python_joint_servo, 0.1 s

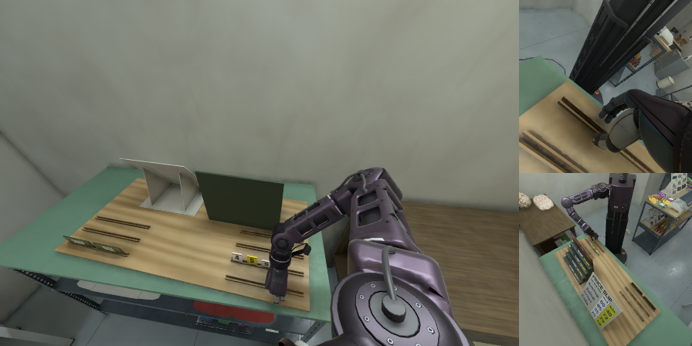R joints 71 68 -121 119 89 -47 -89, 247 -230 40, 11 -13 -99, -66 73 -17, 26, tips 12 20 104, 20 58 106, 5 58 105, -9 34 55, -18 33 50. Torso joints 792. Base. Camera 119 -54 685, 63 -46 -63, -59 -81 0
arm.servo_j([1.236, 1.181, -2.120, 2.069, 1.548, -0.829, -1.561])
arm.gripper.move(0.026)
arm.move_thumb(0.012, 0.020, 0.104)
arm.move_index(0.020, 0.058, 0.106)
arm.move_middle(0.005, 0.058, 0.105)
arm.move_ring(-0.009, 0.034, 0.055)
arm.move_little(-0.018, 0.033, 0.050)
torso.move(0.792)
base.move(0.000, 0.000, 0.000)

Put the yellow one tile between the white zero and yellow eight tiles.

arm.servo_j([1.200, 1.153, -2.122, 2.024, 1.546, -0.796, -1.578])
arm.gripper.move(0.025)
arm.move_thumb(0.013, 0.020, 0.104)
arm.move_little(-0.018, 0.033, 0.049)
